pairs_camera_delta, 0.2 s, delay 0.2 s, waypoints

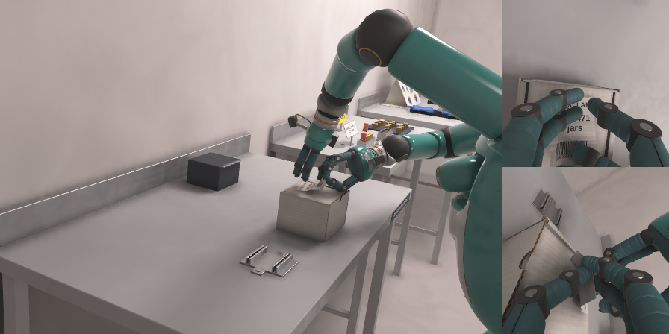R 181 27 1271, -83 32 -45, -31 -94 -10, 0, tips 0 -2 143, 12 4 145, -12 5 145. L 131 13 1300, -27 78 57, 44 -43 79, 4, tips 0 11 146, 12 -10 147, -12 -10 147. Base. Camera 1355, 9 -96 -28

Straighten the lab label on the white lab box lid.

R: position x=+1 y=+1 z=-1 rotation rx=+0.6 ry=+0.0 rz=-0.1 thumb thumb_x=+0 thumb_y=+23 thumb_z=-14 index index_x=+0 index_y=-22 index_z=-12 middle middle_x=+0 middle_y=-21 middle_z=-12 | L: position x=+1 y=+2 z=+1 rotation rx=+0.2 ry=-0.7 rz=-0.2 grip=-1 thumb thumb_x=+0 thumb_y=+0 thumb_z=+0 index index_x=+0 index_y=+0 index_z=+0 middle middle_x=+0 middle_y=+0 middle_z=+0 | base forward=+0 left=+0 turn_left=+0.0
